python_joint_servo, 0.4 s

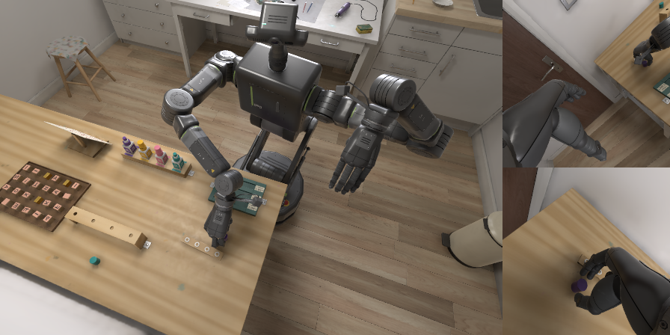R joints 108 -1 -110 74 67 -60 78, 589 106 30, 0 0 -100, 99 17 0, 33, tips 15 23 124, 24 70 125, 6 72 125, -10 40 66, -21 39 60. L joints 153 79 -90 118 101 -104 41, 350 352 335, 0 0 -100, -100 0 0, 96, tips 15 12 123, 21 -106 124, 4 -106 125, -13 -107 122, -28 -104 102. Torso joints 191. Base. Camera 797 314 901, -48 -26 -84, -50 86 2
right.servo_j([1.883, -0.019, -1.922, 1.299, 1.168, -1.049, 1.356])
right.gripper.move(0.033)
right.move_thumb(0.015, 0.023, 0.124)
right.move_index(0.024, 0.070, 0.125)
right.move_middle(0.006, 0.072, 0.125)
right.move_ring(-0.010, 0.040, 0.066)
right.move_little(-0.021, 0.039, 0.060)
left.servo_j([2.677, 1.378, -1.569, 2.065, 1.769, -1.808, 0.710])
left.gripper.move(0.096)
left.move_thumb(0.015, 0.012, 0.123)
left.move_index(0.021, -0.106, 0.124)
left.move_middle(0.004, -0.106, 0.125)
left.move_ring(-0.013, -0.107, 0.122)
left.move_little(-0.028, -0.104, 0.102)
torso.move(0.191)
base.move(0.000, 0.000, 0.000)

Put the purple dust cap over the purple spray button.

right.servo_j([1.868, -0.021, -1.929, 1.297, 1.151, -1.042, 1.366])
right.gripper.move(0.020)
right.move_thumb(0.015, 0.029, 0.124)
right.move_index(0.024, 0.061, 0.126)
right.move_middle(0.006, 0.065, 0.125)
